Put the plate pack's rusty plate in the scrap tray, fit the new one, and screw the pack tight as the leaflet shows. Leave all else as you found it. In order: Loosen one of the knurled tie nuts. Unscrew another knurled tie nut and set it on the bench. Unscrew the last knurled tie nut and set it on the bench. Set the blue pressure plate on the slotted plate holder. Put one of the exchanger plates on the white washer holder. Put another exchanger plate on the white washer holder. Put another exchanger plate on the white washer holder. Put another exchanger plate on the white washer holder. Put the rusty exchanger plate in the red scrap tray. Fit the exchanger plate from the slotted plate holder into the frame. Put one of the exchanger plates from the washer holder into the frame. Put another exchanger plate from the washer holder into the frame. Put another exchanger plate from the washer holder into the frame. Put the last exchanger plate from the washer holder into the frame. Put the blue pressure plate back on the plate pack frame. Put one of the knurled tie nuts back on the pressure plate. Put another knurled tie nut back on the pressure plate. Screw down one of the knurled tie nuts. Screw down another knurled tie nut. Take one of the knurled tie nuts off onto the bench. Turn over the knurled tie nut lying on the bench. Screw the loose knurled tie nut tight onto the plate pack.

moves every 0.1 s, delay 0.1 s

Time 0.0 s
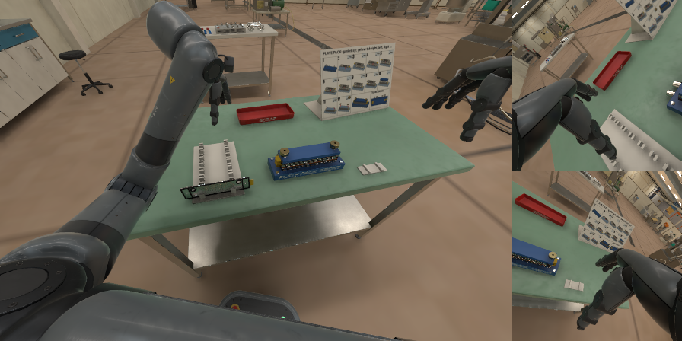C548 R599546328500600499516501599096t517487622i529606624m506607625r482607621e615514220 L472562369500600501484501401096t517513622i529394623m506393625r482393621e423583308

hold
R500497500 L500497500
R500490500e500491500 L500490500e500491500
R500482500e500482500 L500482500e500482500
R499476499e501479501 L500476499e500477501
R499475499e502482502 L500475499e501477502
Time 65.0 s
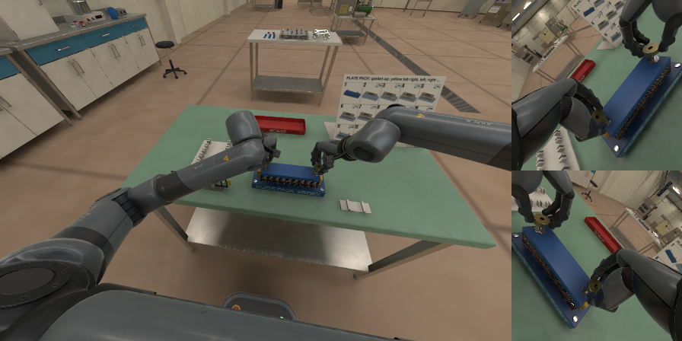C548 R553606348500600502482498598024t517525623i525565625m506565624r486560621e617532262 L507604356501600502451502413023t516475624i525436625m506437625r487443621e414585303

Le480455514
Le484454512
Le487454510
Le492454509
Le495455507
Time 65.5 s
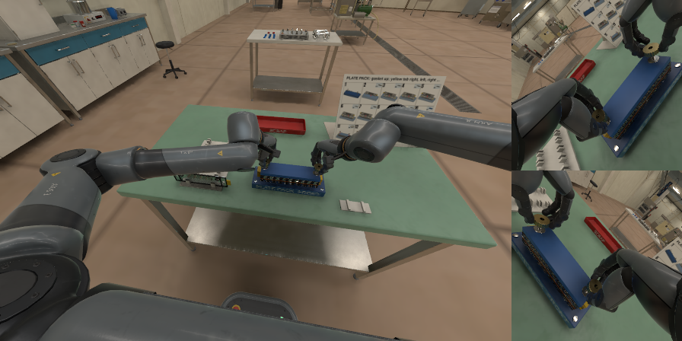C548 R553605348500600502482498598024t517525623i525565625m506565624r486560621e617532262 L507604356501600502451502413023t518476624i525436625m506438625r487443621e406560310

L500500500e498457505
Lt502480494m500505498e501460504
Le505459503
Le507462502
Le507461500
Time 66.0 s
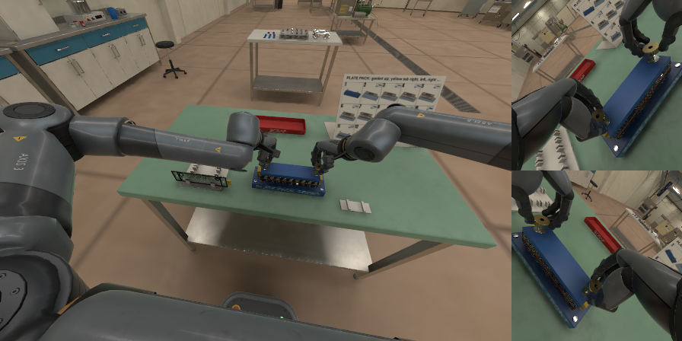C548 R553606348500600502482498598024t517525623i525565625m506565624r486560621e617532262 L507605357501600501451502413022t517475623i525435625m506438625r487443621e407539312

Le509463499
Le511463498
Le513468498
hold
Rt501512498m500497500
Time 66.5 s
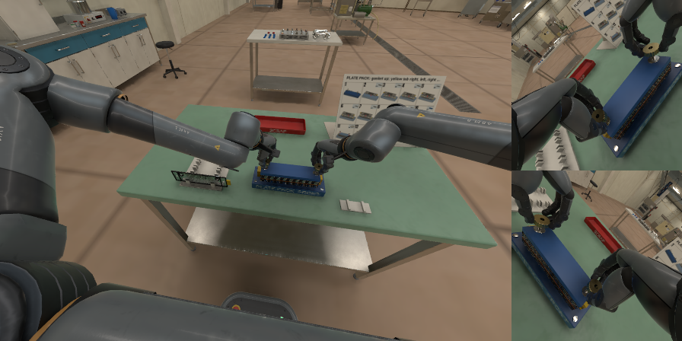C548 R553605348499600502482498598024t517525623i525565625m506565624r486560621e617532262 L507604357501600501451502413022t517475623i525435625m506438625r487443621e413522311

L499500500
hold
hold
R514496500 L487496504
R529494501 L473494510e482494487
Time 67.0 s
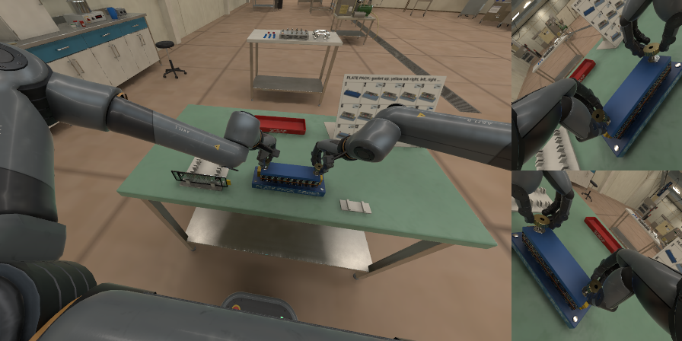C548 R555605348500600502482498598024t516525624i525565625m506565625r486560621e617532260 L505604357501600501451502413022t517475623i525435625m506438625r487443621e411522310

R538498501t502514497i499490497 L464498513e477496484
R539505501t502515496i499489496m500496498 L463505512e479502486
R532518501t502517495i499488496 L470518510e484509492
R522530500t503519495i499487496m500495498 L479530507e491516499
R514537500 L487537504e496521504
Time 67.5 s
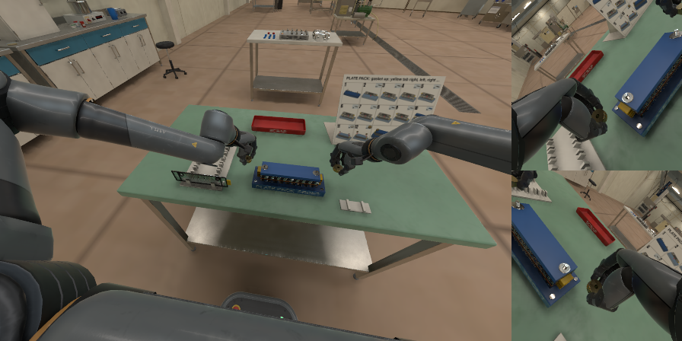C548 R572611349499600502482498598023t516525623i525564625m506565624r486560621e621534253 L489610363501600501451502413022t517475623i525435625m506438625r487443621e402525305

R508537500 L493537502501500500500e499522506
R503534499t503518495 L497534500
R501528499 L499529499
R500519499 L500519499500500500500
R500510500t502514497i499490497m500496499 L500509499t501485497i499511497m500504499
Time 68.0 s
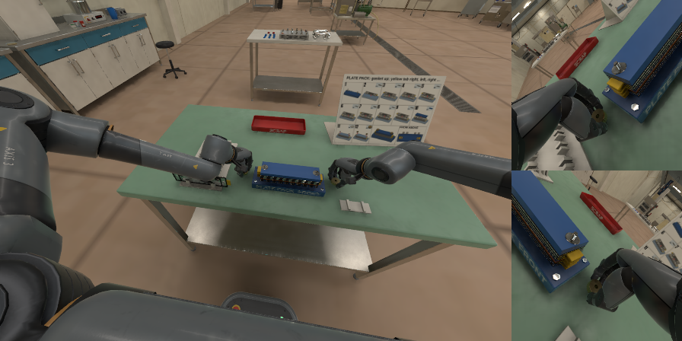C548 R575628348499600502482498598023t517525623i525565625m506565624r486560621e620540256 L487627364501600502451502413022t517475623i525435625m506438625r487443621e402535308

R500503500t501505499i500497499m500499499 L500502500t500495499i500504499m500501499
Rt500499500i500501500m500501500r500501500 Lt500501500i500499500m500499500r500499500
Rt500499500i500501500m500501500r500502500 Lt501501500i500498500m500499500r500498500
Rt500498500i500501500m500502500r500503500 Lt501501500i500498500m500498500r500497500
R500497500t500498500i500502500m500502500r500503500 L500497500t501502500i500498500m500497500r500497500
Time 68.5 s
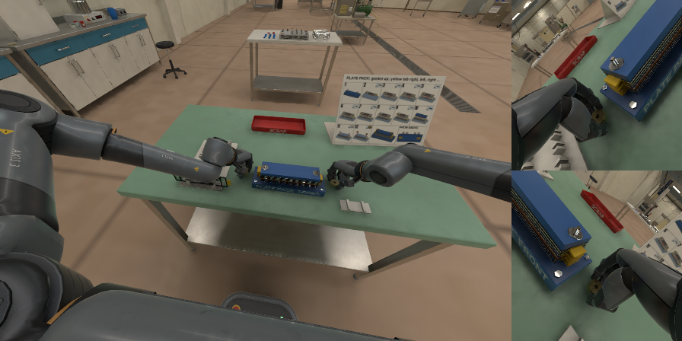C548 R575629348500600502482498598027t516523624i525567625m506567624r486562621e620540257 L486628364501600502451502413027t517478624i525433625m506436625r486441621e402536308

R500491499m500502500 L500491499i500498500
R500477498500501500500t500494500i501508500m500507500r499510500 L500474499500499499500t500506500i501492500m500491500r499490500
R502466496500502501500t500499500i500503500m500503500r499508500 L501459499499497499500t499501500i500497500m500496500r499490500e496474491
R506463488499507504500t500495500i501507500m500507500r499512500 L506452497498493497500t499505500i501494499m500492500r499486500e499470491
R511469479498512507500t500499500i500502500m500502500r500505500 L511455495497489496500t500501500i500499499m500498500r499494500
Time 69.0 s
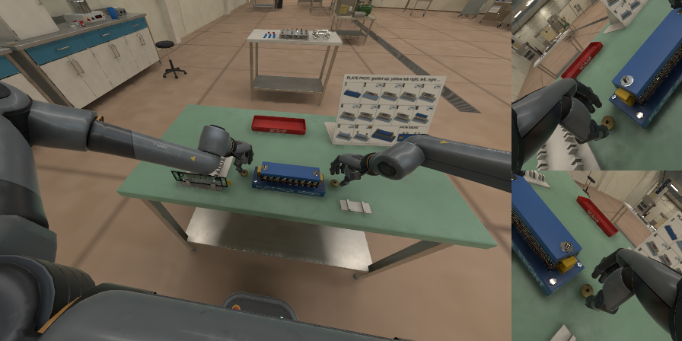C548 R576616346497600502487498599037t516519624i526573625m506573624r485573621e622534250 L488612363504600500456502410037t517482624i526427625m506428625r485429621e401526305

R517479470498514505500t500493500i501507500m500507500r499508500 L522465493498489497500t500507500i501493500m500493500r499491500
R521488464499514502500t500489500i501510500m500510500r499510500 L533477491499491498500t500511500i501489500m500489500r499489500
R524494461500513501500t500487500i501513500m500513500r499513500 L542489490499492499500t500515500i501485500m500484500r499485500e531494519
R523497462500512500500 L549497490500493500500i501489500r499488500e539496523
R515499475499508500500 L552500490500494500500t500505500e545501523
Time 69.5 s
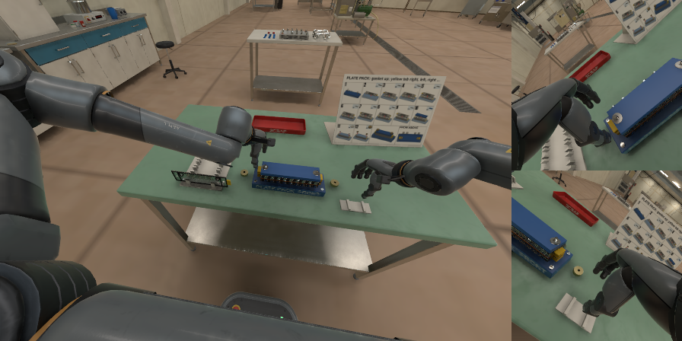C548 R586609327493600503512498599065t516506624i527587625m506587624r484588621e622526228 L506601358508600499472501404069t517497624i527411625m506411625r484411621e413521311

L552500489500494500500i500498500e547503520
L550501489500494500500e549504517
L547501490501495500500e546502512
L529500493501497500500
L510500497
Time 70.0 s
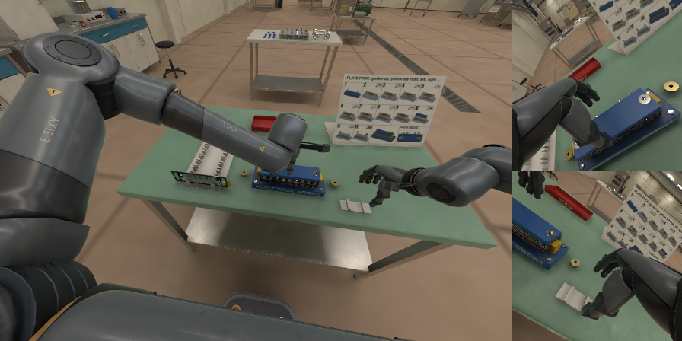C548 R587609325493600502515499599068t516504624i527589625m506589624r484589621e621525226 L530602353507600500481501402072t517498624i528410625m506409625r483409621e436522318

L500499499
L498500500500500499500
hold
L500501500t500498500i500502500m500502500r500502500
L500508500t500494500i500503500
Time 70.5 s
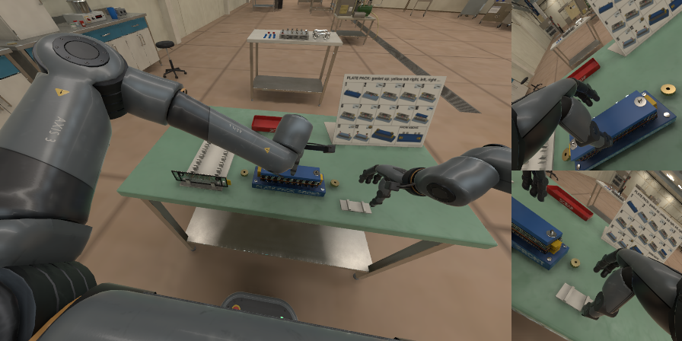C548 R587609325493600502515499599068t516504624i527589625m506589624r484589621e621525226 L530602353508600500481501402071t517497624i528410625m506410625r483409621e436523319

L499515499t500499500i500501500r500501500
L499519499t500493500i500504500m500503500r500501500
L500518500t500499500i500502500r500502500
L500515500t500494500i500503500r500503500
L500511500t500501500i500500499
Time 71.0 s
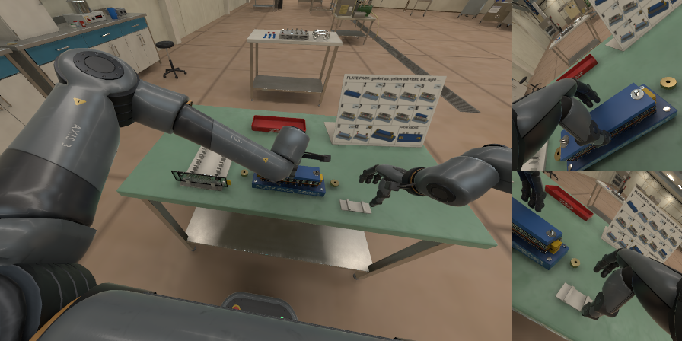C548 R587609325493600502515499599068t516504624i527589625m506589624r484589621e621525226 L530610353508600500481501402062t517492624i527414625m506413625r484412621e437528320

L500506499i500499500
Lt500502500i500499500
hold
L500500500t500498500i500503500m500503500r500502500
Lt500496500i500505500m500505500r500504500
Li500505500m500505500r500505500
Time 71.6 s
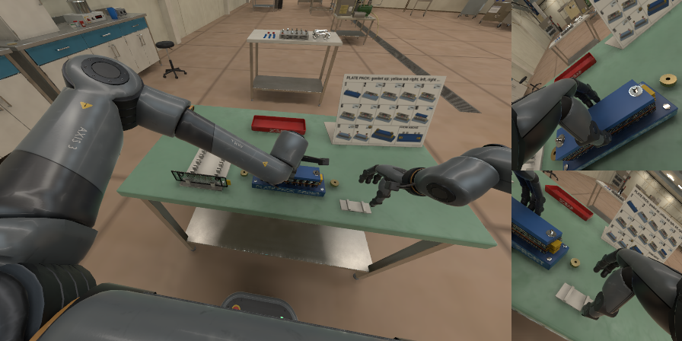C548 R587609325493600502515499599068t516504624i527589625m506589624r484589621e621525226 L530612353508600500481501402059t517491624i527416625m506416625r484415621e438529321

Lt500496500i500505500m500505500r500505500
Lt500501500i500505500m500505500r500505500
Lt501492500m500502500r500506500
Lt502472495i499514498m500507498r500504499
Lt504454487i498523495m500512496r500506499
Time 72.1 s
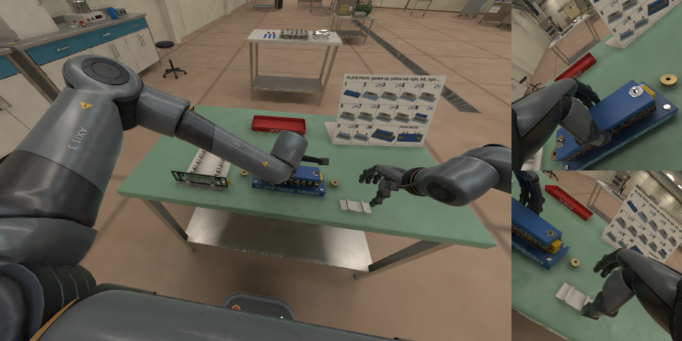C548 R587609325493600502515499599068t516504624i527589625m506589624r484589621e621525226 L530612353508600500481501402053t517490624i527420625m506420625r485420621e438529320

Lt505451484i498526494m500513496r500507499
Lt505450483i498529493m500517496
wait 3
L500497500
L500494500
L500486500e499491498
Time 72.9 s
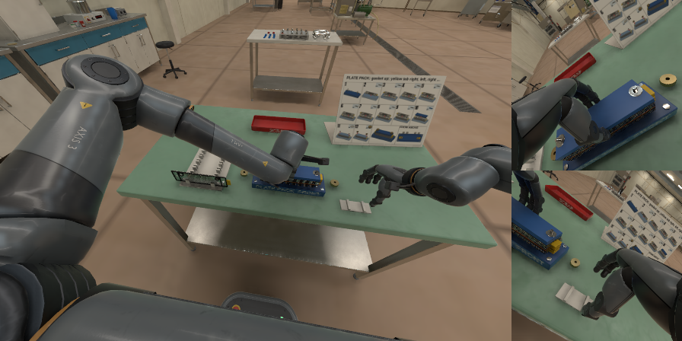C548 R587609325493600502515499599068t516504624i527589625m506589624r484589621e621525226 L530612352508600499481501402051t516488624i527420625m506420625r484420621e437529320

L500477500e498484496
L500470500
L498469501
L493477505
L485483510
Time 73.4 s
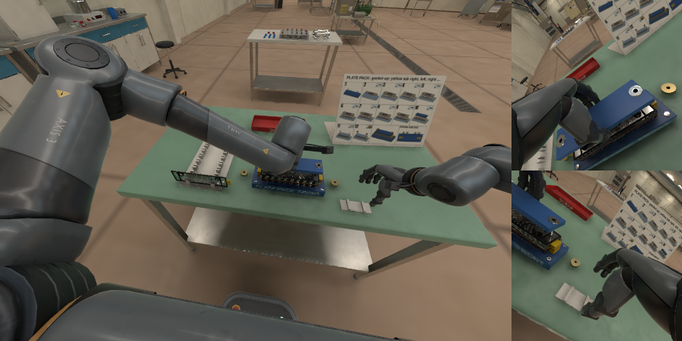C548 R587609325493600502515499599068t516504624i527589625m506589624r484589621e621525226 L529601354508600500481501402051t516488624i527420625m506420625r484420621e434523318

L472491519
L462494527e471497492
L456498529e471498491
L457497529e472499490
L458497529500499501500e475501490
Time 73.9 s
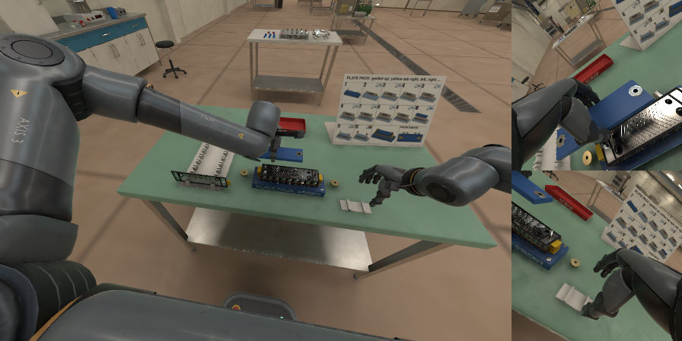C548 R587609325493600502515499599068t516504624i527589625m506589624r484589621e621525226 L510600367508600500481501402051t516488624i527420625m506420625r484420621e420522314

L458497529e477501490
L458497529e479500490
L457497529e482499490
L458498529e485500491
L459499528e488502493
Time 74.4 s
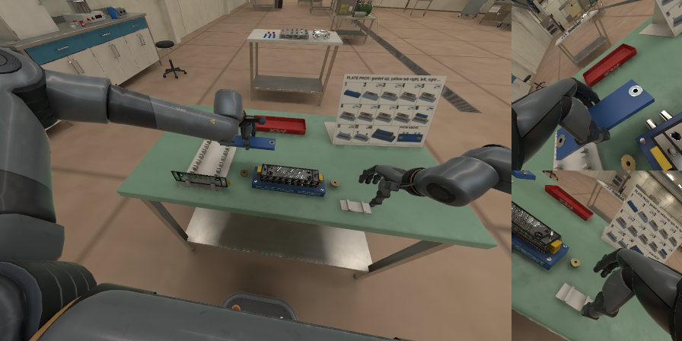C548 R587609325493600502515499599068t516504624i527589625m506589624r484589621e621525226 L487601384507600500482501402051t516488624i527420625m506420625r484420621e409523309

L460501527e490503495
L460504525e492503496
L461506524e494505498
L462509523500500500500e496508500
L464511521e498508501
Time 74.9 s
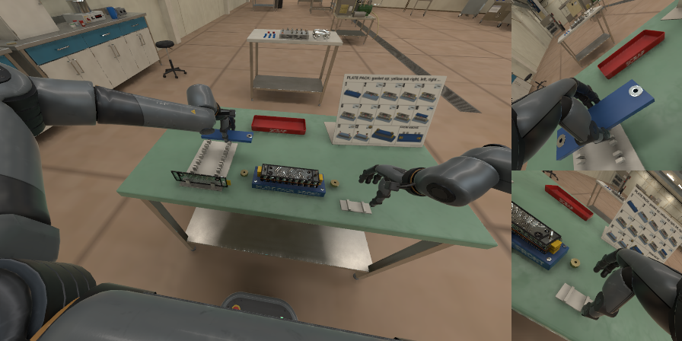C548 R587609325493600502515499599068t516504624i527589625m506589624r484589621e621525226 L466606399508600499482501402051t516488624i527420625m506420625r484420621e405526308

L468511518e500508503
L478514512e501510504
L487516507e503510505
L495519502e504511506
L499517500e503509504
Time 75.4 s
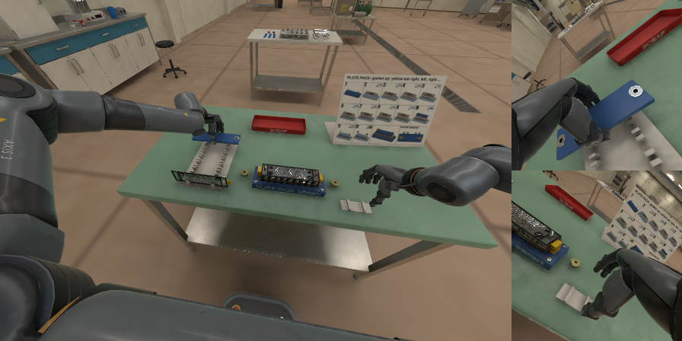C548 R587609325493600502515499599068t516504624i527589625m506589624r484589621e621525225 L455616406508600499482501402051t516488624i527420625m506420625r484420621e406532310

L501512498e502507503
L500509498t505461490i498522496m500513497r500506499e502504502
Lt501486498i499507499m500504499r500502500e500502500
Lt500501500i500499500m500499500r500499500
Li500499500m500499500r500499500
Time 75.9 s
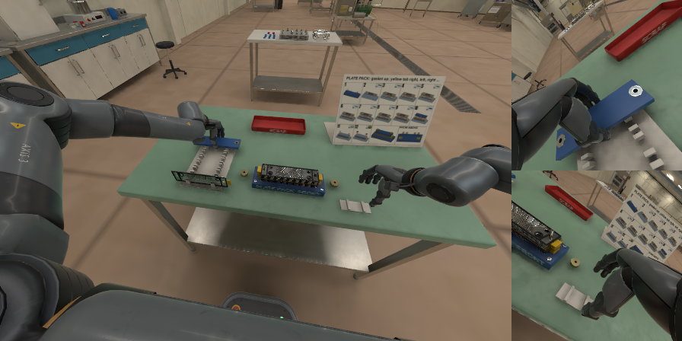C548 R587609325493600502515499599068t516504624i527589625m506589624r484589621e621525226 L455621406507600500482502402054t516489624i527419625m506419625r484419621e407534311

Lt500501500i500499500m500498500r500498500
L500499499t500501500i500498500m500498500r500497500
R497499501 L500493498t500505499i500495500m500495500r499494500
R481496508 L499480496t501509500i501489500m500490500r499490500
R464493515 L498470490i501489500m500489500r499490500
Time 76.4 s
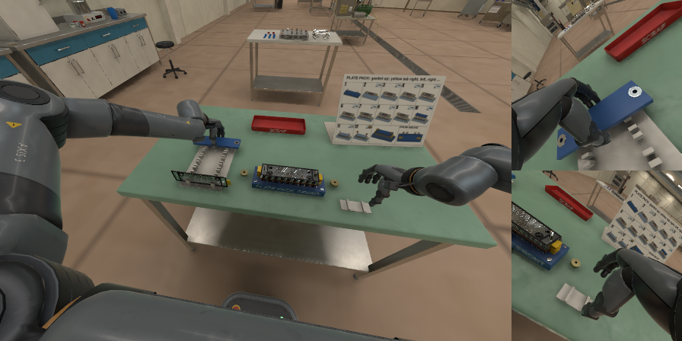C548 R584608326493600502515499599068t516504624i527589625m506589624r484589621e621526229 L455617405507600500482501402066t516495623i527412625m506413625r484412622e405532310

R456492518 L496473475t501504500i501494500m500494500r500495500
R455492519 L493484460t500499500i500501500m500500499r500501499
R455493519e495506545 L493489453t500499500i500503500m500503500e471488469
R456496519e491505547 L494490451t500499500i500503500m500502500e473489467
R456498520 L494491450e474492465
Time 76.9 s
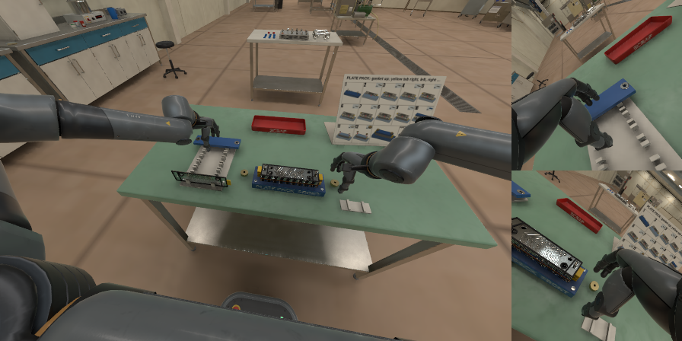C548 R561605337493600502515499599068t516504624i527589625m506589624r484589621e620530251 L452607385507600501482502402073t517498624i528409625m506409625r483409621e391525296

R456499521 L493492450
R456499521 L493492448
R455499520 L492495447t500497500i500502500m500503500r500504500
R455499520 L493501450t500491500i499508500m500508500r501509500
R459500519 L494507459499501500500t500488500i499511500m500512500r501513500
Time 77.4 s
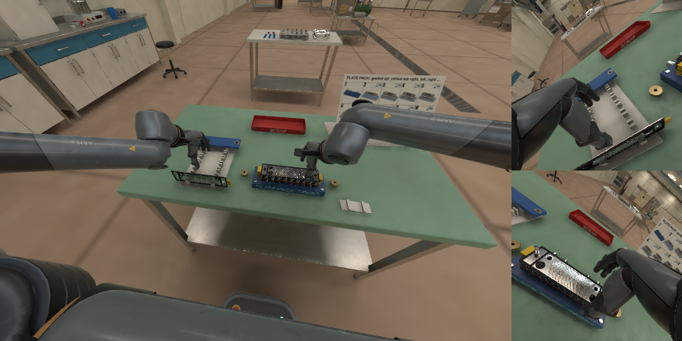C548 R537605349493600502515499599068t516504624i527589625m506589624r484589621e609535276 L448604358507600501482502402066t517495624i527412625m506412625r484413621e379525274

R475500512 L497507476t500488500i499511500m500512500r501512500
R492500504 Lt500489500i499512500m500512500r501512500
L501501499t500490500i499510500m500505500r500505500
Lt500497500i499506500m500505500r500504500
Lt500498500i500503500m500504500
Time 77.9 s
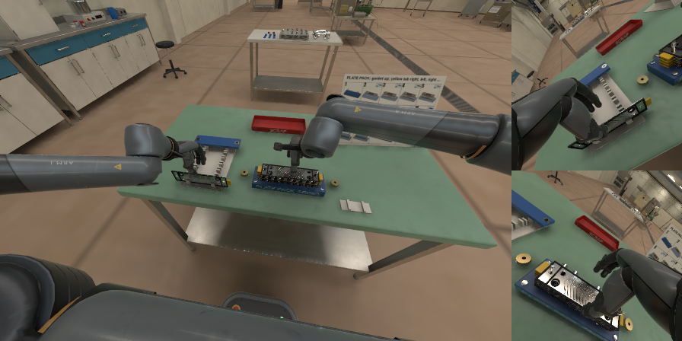C548 R530605352493600502515499599068t516504624i527589625m506589624r484589621e604536281 L447606352507600500481501402035t517479624i526429625m506426625r485428621e377526270

R499500500 Lt500499500i500503500m500501500
L498501500t501487497i499508498m500503498
Lt500498500i500501500m500501500
Li500497500
hold
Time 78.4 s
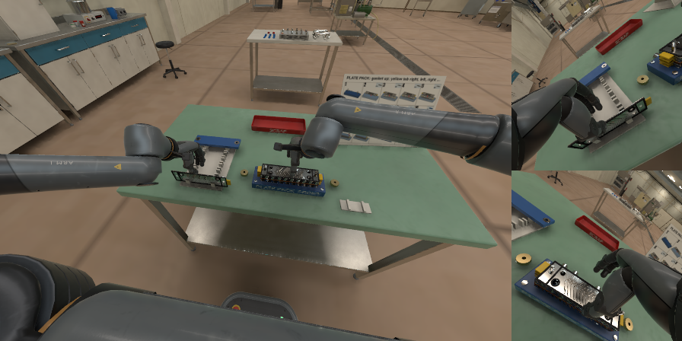C548 R530605352493600502515499599068t516504624i527589625m506589624r484589621e605536281 L447606352507600500481501402027t517475623i525432624m506430624r485429621e377526270

Li500498500
hold
R500507499
R500520499
R500525499t501501500r500497500
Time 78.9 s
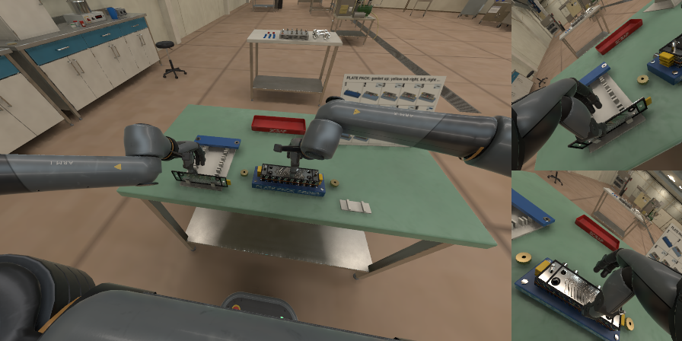C548 R530609352493600502515499599068t516504624i527589625m506589624r484589621e604538282 L447606352507600500481501402030t517477624i526430625m506430625r485429621e377526270

R500519499t501505500i500498500m500498500
R500510500t500502500i500499500r500499500
Rt500502500m500499500r500499500
Rt500506500i500497500m500497500
Rt500503500i500496500m500497500r500497500
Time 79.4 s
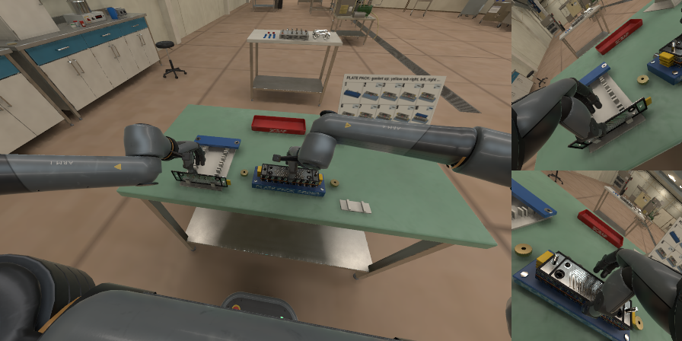C548 R530614352493600502515499599062t517508624i527587625m506587624r484587621e604541283 L447606352507600500481501402030t517477624i526430625m506430625r485429621e377526270

Rt500504500m500495500r500495500
Rt500504500i500496500m500495500
Ri500496500m500495500r500495500
Rt500499500i500496500m500495500r500495500
Ri500495500m500501500r500495500
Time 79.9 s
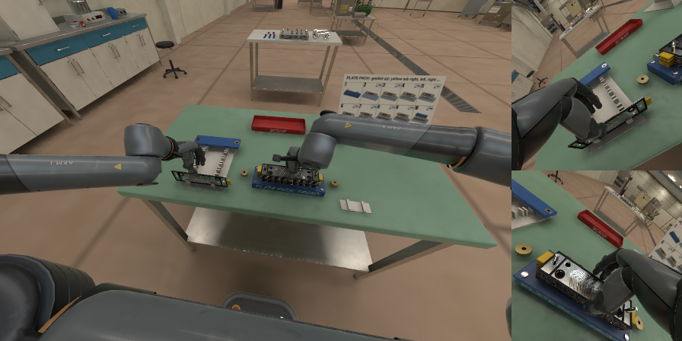C548 R530614352493600502515499599053t517511624i527581625m506581625r484580621e604540283 L447606352507600500481501402030t517477624i526430625m506430625r485429621e377526270

Rm500501500r500495500
Rt500502500i500499500m500499500
Rt500507500i500498500m500497500r500499500
Rt500508500r500499500
Rt500508499i500496499m500497499
Rt500505500m500498500
R501501500t500501500i500499500m500499500r500499500
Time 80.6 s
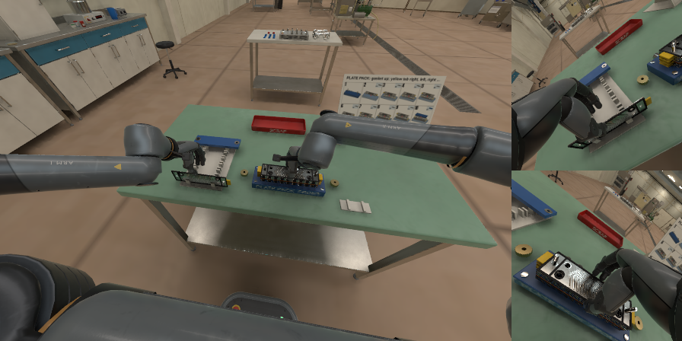C548 R530614352493600502515499599049t517513624i526577625m506579624r485577621e604540283 L447606352507600500481501402030t517477624i526430625m506430625r485429621e377526270

Rt500497500i500503500m500501500r500501500
Rt500497500i500504501m500502500r500502500
Rt500496500i500505500m500503500r500503500
Rt500496500i500504500m500504500r500504500
Rt500495500i500505500m500505500r500506500
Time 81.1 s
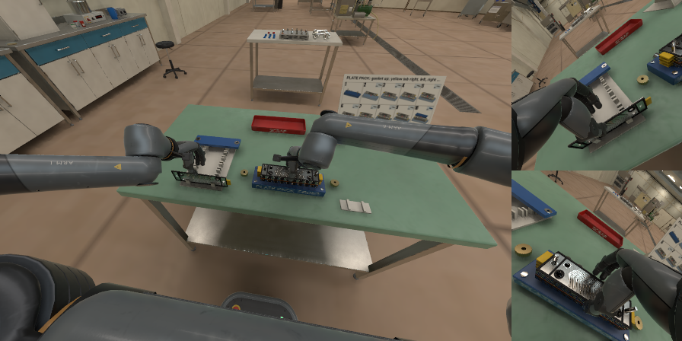C548 R530614352493600502515499599057t517509624i527582625m506583625r485579621e604540283 L447606352507600500481501402030t517477624i526430625m506430625r485429621e377526270

Rt500497500
Rt500499500i500504500r500505500
Ri500502500m500501500r500504500
hold
R500503499
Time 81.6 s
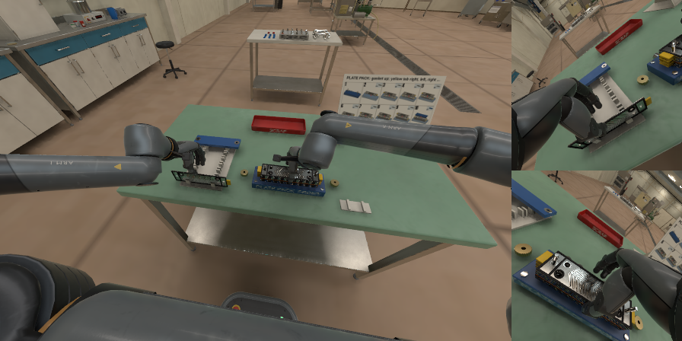C548 R530614352493600502515499599063t517506624i527587625m506586625r484586621e604540283 L447606352507600500481501402030t517477624i526430625m506430625r485429621e377526270

R500505499
R500504499
hold
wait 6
R499500500
Rt500503500i500498500m500497500r500498500
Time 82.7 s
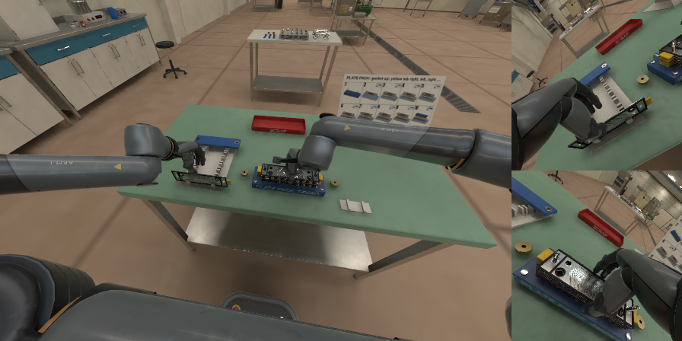C548 R530616351493600502515499599064t517506624i527587625m506586625r484586621e604541283 L447606352507600500481501402030t517477624i526430625m506430625r485429621e377526270

Rt500505500i500496500m500495500r500495500
Rt500505500m500495500
R500500500t500505500i500496500m500495500r500495500
Rt500499500i500496500m500501500r500495500
Rt500499500i500501500m500499500
Rt501511499i500496499m500497499r500499499
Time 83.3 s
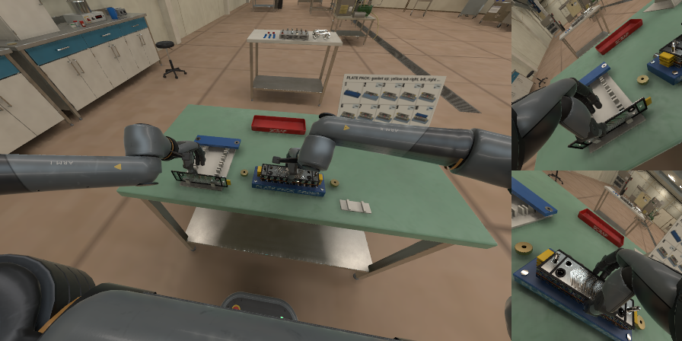C548 R530616351493600502515499599055t517510624i527582625m506582625r484580621e604541283 L447606352507600500481501402030t517477624i526430625m506430625r485429621e377526270

Rt502524497i499490499m500493499r500498499
Rt502531494i499484498m500491498r500495499
Rt502528495
Rt502529494i499483497m500489498
hold
Ri499483498
Rt502530494
R500498500
R500495500
R500488500
R500480500
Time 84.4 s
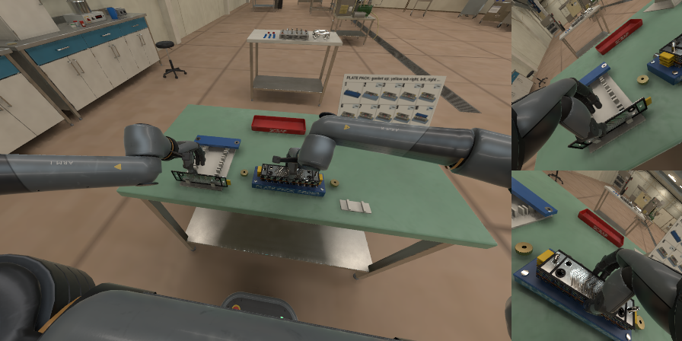C548 R530614351493600502515499599052t516512624i527581625m506580624r484580621e604540282 L447606352507600500481501402030t517477624i526430625m506430625r485429621e377526270

R500474500
R501474499
R507481497
R517490493
R532496485e520489472
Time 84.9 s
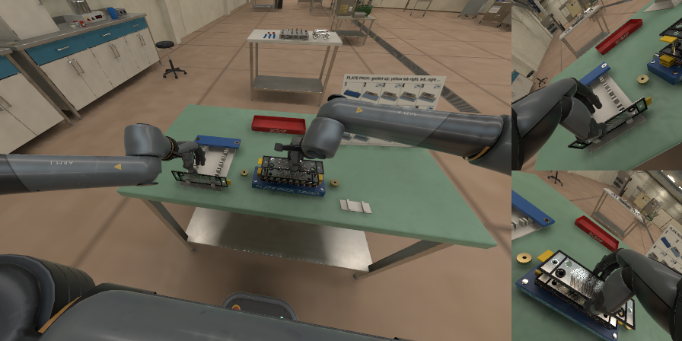C548 R532603351493600502515499599052t516512624i527581625m506580624r484580621e608535278 L447606352508600500481501402030t517477624i526430625m506430625r485429621e377526270

R544499478
R549500474
R549501473
R549501473
R548502474
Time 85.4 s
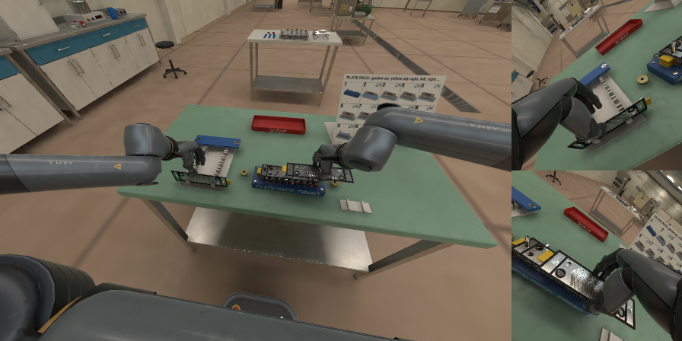C548 R555603338493600503515498599052t516512624i527581625m506580624r484580621e620530252 L447606352507600500481501402030t517477624i526430625m506430625r485429621e377526270

R547503475
R545506477
R539516481
R533526486
R527535491
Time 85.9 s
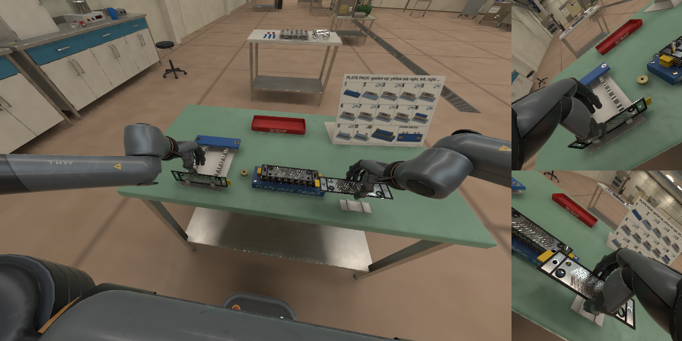C548 R579609326493600503515499599052t516512624i527581625m506580624r484580621e622527230 L447606352507600500481501402030t517477624i526430625m506430625r485429621e377526270

R522539495
R512535497
R504525499
R500516499
R500509500
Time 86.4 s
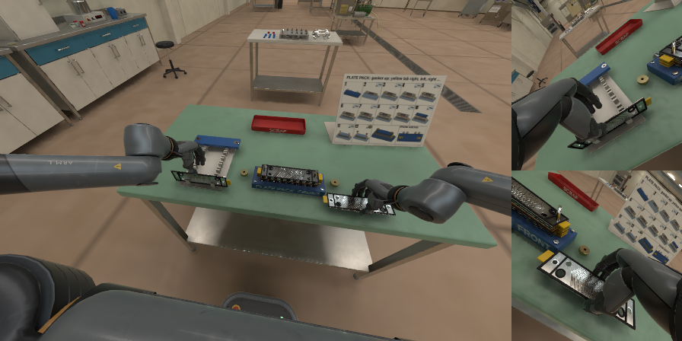C548 R586626323493600502515499599052t516512624i527581625m506580624r484580621e623531233 L447606352507600500481501402030t517477624i526430625m506430625r485429621e377526269

R499503500
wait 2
R500501500
Rt502523497i499488499m500493499r500496500
Rt501508500i500496500m500497500r500499500
Rt500499500i500501500m500501500r500501500
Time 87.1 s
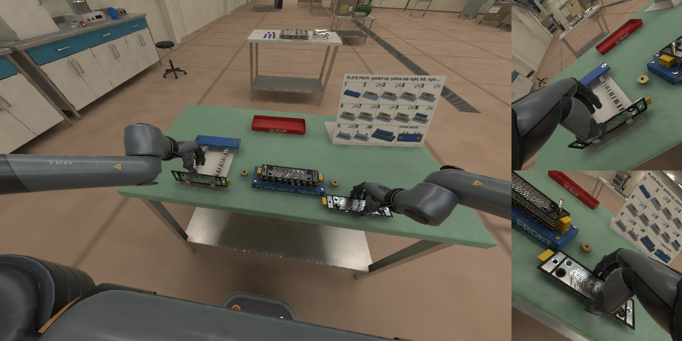C548 R587627323493600502515499599055t516510624i527582625m506582625r484581621e623531233 L447606352507600500481501402030t517477624i526430625m506430625r485429621e377526270

Rt500499500i500501500m500501500r500501500
Rt500499500i500502500m500502500r500502500
R500498499t500498500i500502500m500502500r500503500
R499492500t500494500i501505500m500506500r499506500
R495480502t500494500i501507500m500507500r499507500
R489469505t500496500i500505500m500505500r500505500
R478467511t501499500i500501500r500502500
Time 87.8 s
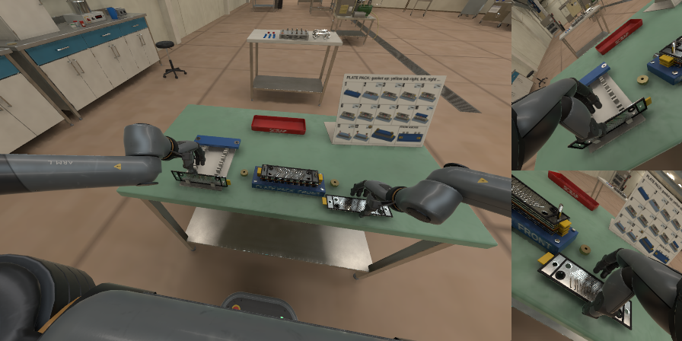C548 R585622324493600502515499599068t516504624i527589625m506589625r484588621e622529231 L447606352507600500481501402030t517477624i526430625m506430625r485429621e377526270

R467470516e499497519
R462473519
R461475519t500501500
R460482519
R459487519
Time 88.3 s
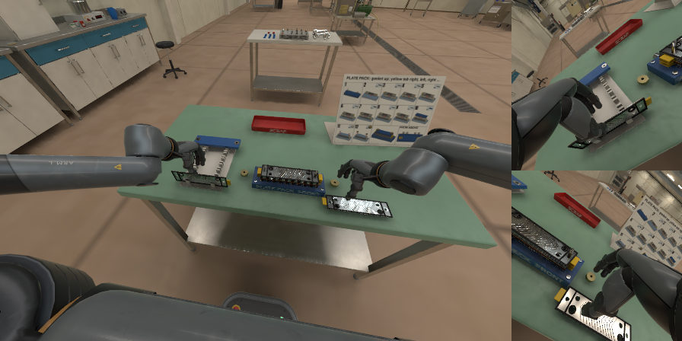C548 R567607333493600502515499599068t517504624i527589625m506589625r484589621e621530246 L447606352507600500481501402030t517477624i526430625m506430625r485429621e377526270

R458493520
R456498521
R455501522e479507548
R455501521
R456501521
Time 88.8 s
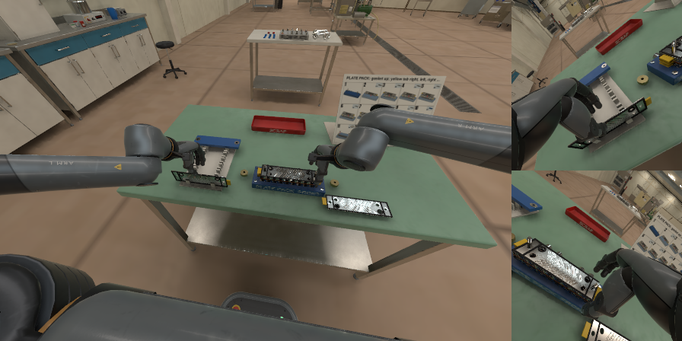C548 R544605345493600502515499599068t517504624i527589625m506589625r484589621e612534271 L447606352507600500481501402030t517477624i526430625m506430625r485429621e377526270

R458501519
R474500512
R491500504
hold
hold
